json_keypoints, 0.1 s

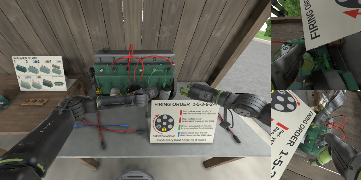R 488 -311 332, 89 -16 -44, 18 98 0, 68, tips 15 5 124, 24 88 125, 6 88 125, -10 40 66, -22 39 60. L 575 -90 233, 76 21 -62, -31 95 -6, 11, tips 14 -35 123, 24 -62 126, 7 -60 125, -10 -42 58, -22 -41 53. Base. Head 0 41. Camera 107 -3 674, 75 0 -66, 0 -100 0
{"right": {"points": [381.7, -292.4, 384.3, 480.3, -354.5, 331.8, 495.8, -268.1, 332.2], "thumb": [15.0, 5.3, 124.2], "index": [23.9, 87.9, 125.2], "middle": [6.2, 88.2, 125.2], "ring": [-10.0, 40.3, 66.0], "little": [-21.6, 38.8, 59.8]}, "left": {"points": [484.2, -115.3, 306.7, 570.4, -75.5, 231.7, 580.1, -104.6, 233.7], "thumb": [13.9, -35.3, 123.3], "index": [23.9, -61.7, 125.8], "middle": [6.7, -60.4, 125.4], "ring": [-9.8, -41.7, 57.8], "little": [-21.8, -41.1, 52.6]}, "base": [0.0, 0.0, 0.000], "head": [0.000, 0.720]}

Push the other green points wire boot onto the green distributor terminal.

{"right": {"points": [381.6, -292.4, 384.2, 480.1, -354.6, 331.7, 495.7, -268.0, 332.0], "thumb": [15.1, 5.4, 124.2], "index": [23.8, 88.4, 124.8], "middle": [6.0, 88.1, 125.3], "ring": [-10.0, 40.3, 66.1], "little": [-21.4, 38.8, 59.8]}, "left": {"points": [476.3, -118.5, 312.6, 554.2, -53.5, 235.9, 580.6, -133.2, 241.3], "thumb": [15.0, -4.5, 124.0], "index": [24.6, -87.4, 125.6], "middle": [6.2, -85.7, 125.1], "ring": [-9.9, -41.2, 61.9], "little": [-21.2, -39.2, 57.7]}}
